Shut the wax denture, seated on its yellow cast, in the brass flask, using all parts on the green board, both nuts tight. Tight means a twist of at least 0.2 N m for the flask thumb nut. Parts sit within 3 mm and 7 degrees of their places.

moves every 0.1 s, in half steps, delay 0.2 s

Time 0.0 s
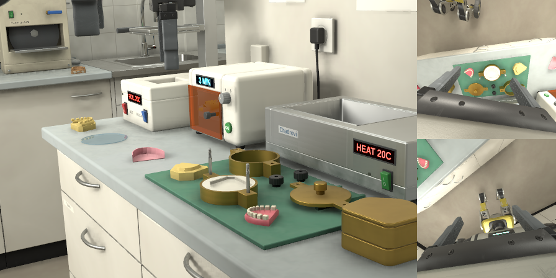C513 R473508403500600500513500401110e460469334 L484527498500600500487500599110e414490503

hold
B505500500
B518500500
B534500500
B546500500
B548500500
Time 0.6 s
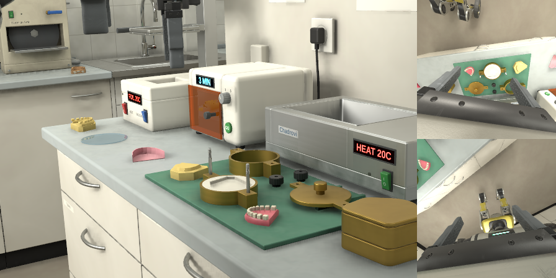C513 R476508403501600500513500401110e462469334 L488527499501600500487500599110e417490503

B542500500
B528500500
B512500500
hold
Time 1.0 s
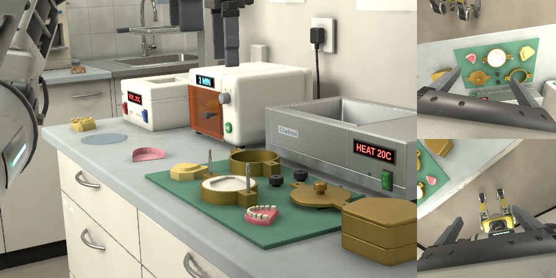C513 R497508406500600500513500401110e482469336 L508528502500600500487500599110e436490506

hold
hold
hold
hold
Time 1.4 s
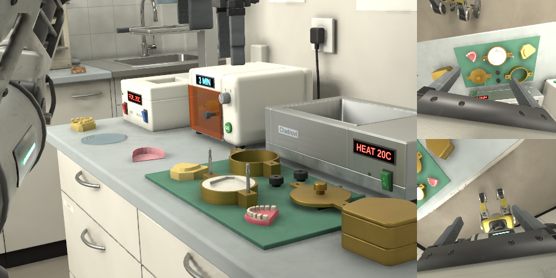C513 R497508406500600500513500401110e485469337 L509527502500600500487500599110e439490506

hold
L493510511500504500469
L488524526500508500500
L479542546500516500500
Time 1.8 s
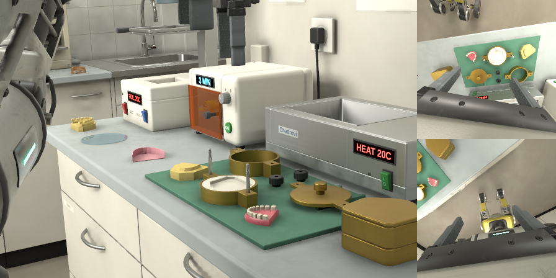C513 R497508406500600500513500401110e484469337 L509528502500600500487500599110e439490506

L470558564500522500500
L464568572500524500500
L463570575500524500500e464572532
L465572573500526500500e465556521
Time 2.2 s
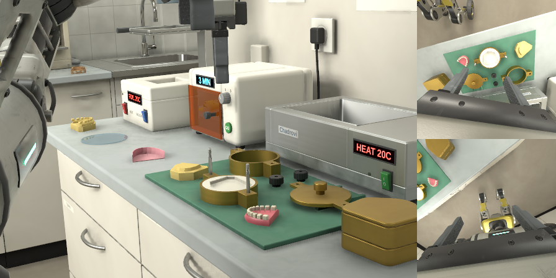C513 R498508406500600500513500401110e484469337 L504538513500600500500500600079e435499512

L465572573501526502500e465538511
L465574573501526502500e467534507
L465576571501526502500e471536506
L467578569500526500500e474526503
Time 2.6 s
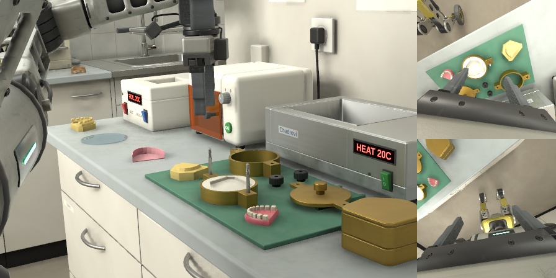C513 R498508406500600500513500401110e484469337 L496553529500600500519500598079e427512517

L467578567500526500500
L470578558503524500500
L477574545503520500500
L486556527501512502500
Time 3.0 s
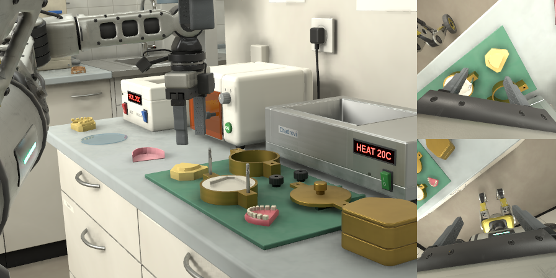C513 R498508406500600500513500401110e484469337 L489570543500600499538501593079e422518518

L495536509500506500500
L498518501
hold
hold
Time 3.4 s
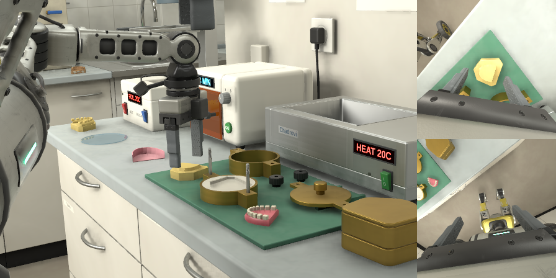C513 R498508406500600500513500401110e485469337 L487581548500600500545500589079e421519518

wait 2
L500508500
L498518501
L498524501
L499522498
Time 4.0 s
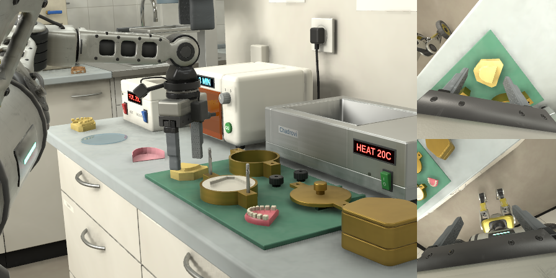C513 R498508406500600500513500401110e484469337 L487582548501600500545500589079e421519518

L500516500
L500508500
hold
L500500500
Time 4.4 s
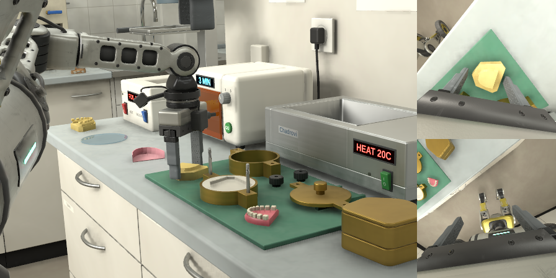C513 R498508406500600500513500401110e484469337 L487586548500600500545500589079e421520518

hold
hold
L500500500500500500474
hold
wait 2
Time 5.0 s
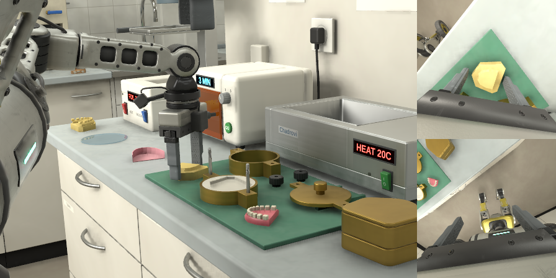C513 R498508406500600500513500401110e484469337 L487586548500600500545500589062e421520518

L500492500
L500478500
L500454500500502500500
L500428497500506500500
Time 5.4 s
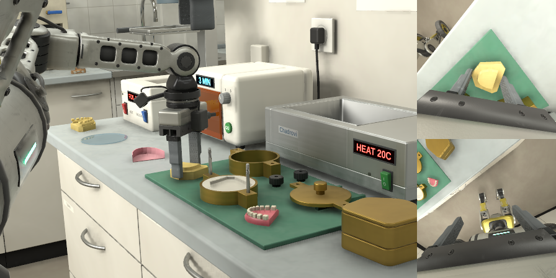C513 R498508406500600500513500401110e484469337 L487584548500600500545500589062e421519518

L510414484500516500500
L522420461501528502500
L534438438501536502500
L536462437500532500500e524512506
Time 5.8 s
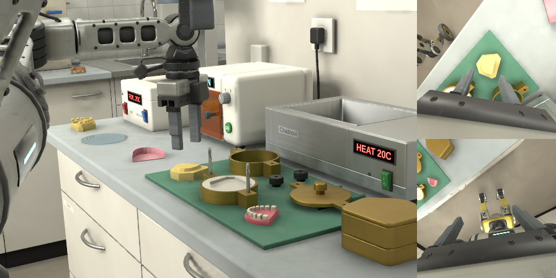C513 R498508406500600500513500401110e484469337 L488570546501600500553500585053e421518518

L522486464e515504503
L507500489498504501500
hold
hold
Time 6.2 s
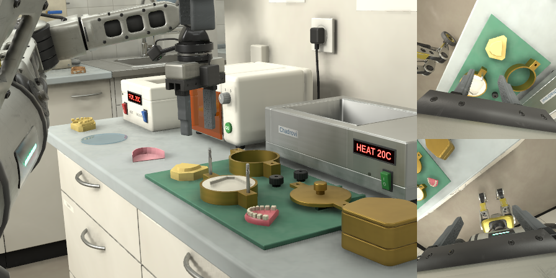C513 R498508406500600500513500401110e484470337 L494563536500600501567500574053e424520519

L498502501500500500526
L495508507500496500500
L491518518500490500500
L481538534500482500500
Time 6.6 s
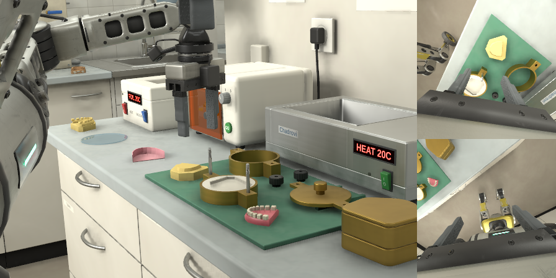C513 R498508406500600500513500401110e484470337 L493563536500600500567500575079e425520519

L473554546500474500500
L472560547500472500500
L477556538502476499500
L487542521502486499500
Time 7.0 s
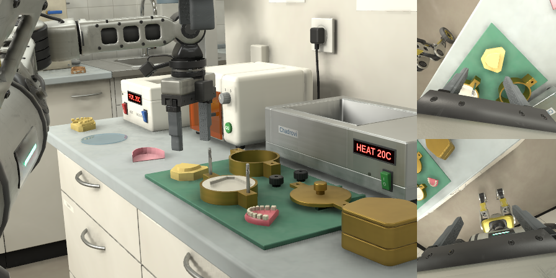C513 R498508406500600500513500401110e484470337 L489572543500600500555500584079e422519518

L494526508500494500500
L498514501500498500500
hold
hold
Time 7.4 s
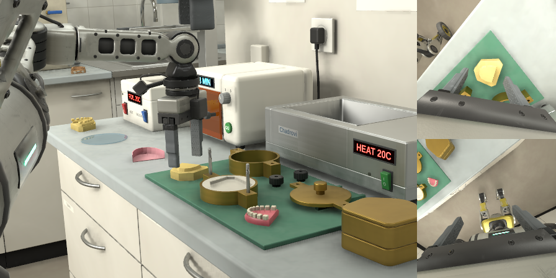C513 R498508406500600500513500401110e484470337 L486580547500600500547500588079e421519518

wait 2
L501510502
L501520502
L501524502
L500522500
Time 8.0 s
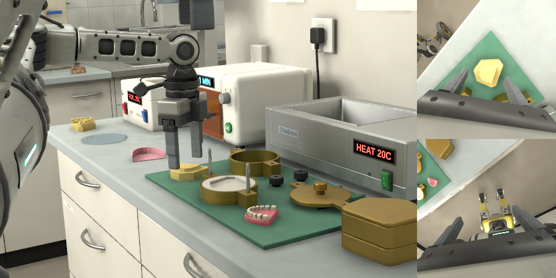C513 R498508406500600500513500401110e484470337 L486581547500600500547500588079e421519518

L502516499
L502508499
hold
hold
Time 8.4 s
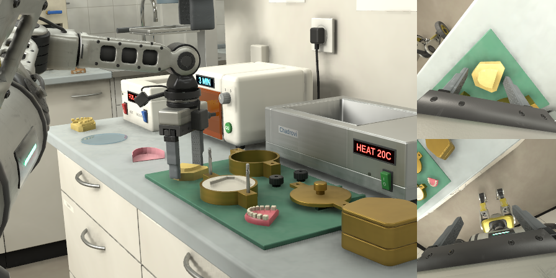C513 R498508406500600500513500401110e484470337 L487586548500600500547500588079e422520518

hold
L500500500500500500474
hold
hold
hold
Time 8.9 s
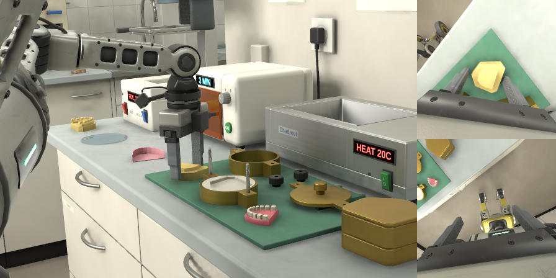C513 R498508406500600500513500401110e484470337 L487586547500600500547500588062e422520518

L500492500
L500478500
L500454497500504500500
L504426492500512500500
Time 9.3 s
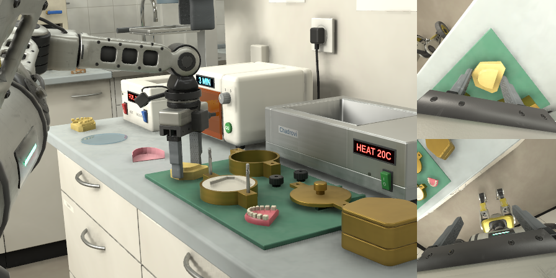C513 R498508406500600500513500401110e484470337 L487585547500600500547500588062e422520518

L513414479500522500500
L525420455500530500500
L537438435500536500500e518514506
L544456425500536500500e528506505
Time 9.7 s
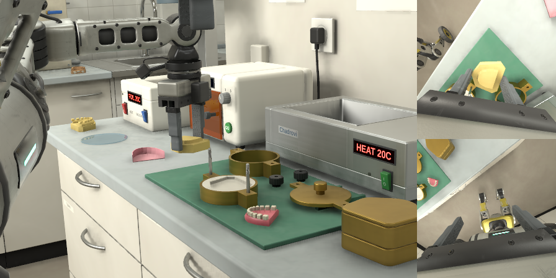C513 R498508406500600500513500401110e484470337 L489570544500600500556500583062e421519518

L547472419498536501500e533488502
L551484414500536500500e536466496
L550502417499534498500e535460492
L542530429499532498500e532474494
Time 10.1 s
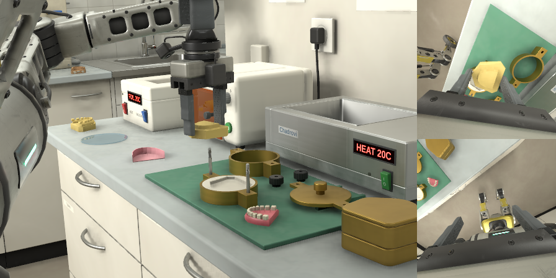C513 R498508406500600500513500401110e484470337 L498561528499600500577500564062e427519519

L530558449499524498500e524500501
L516572476499512498500e512526508
L506570495e502532509
L501550502e499522506
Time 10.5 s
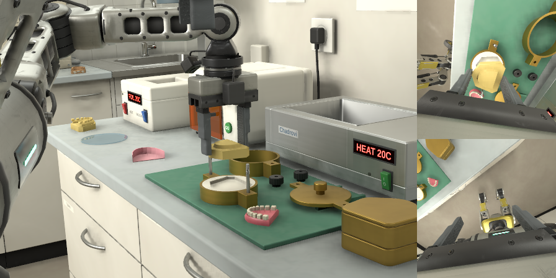C513 R498508406500600500513500401110e484470337 L505570514499600501588501547062e433514518

L498528501e497512503
Le498504501
hold
hold
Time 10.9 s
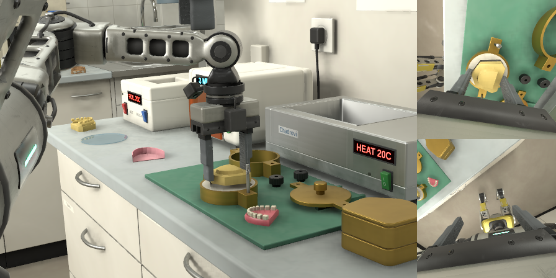C513 R498508406500600500513500401110e484470337 L506579514500600500588500547062e434519519

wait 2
L500502500
hold
L501504502
L501506502
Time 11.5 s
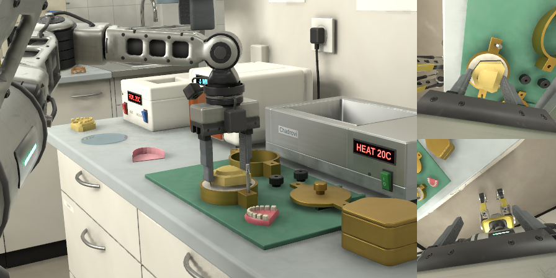C513 R498508406500600500513500401110e484470337 L506579514500600500588500547062e434519519

L500504500
L500504500
L500506500
L500508500
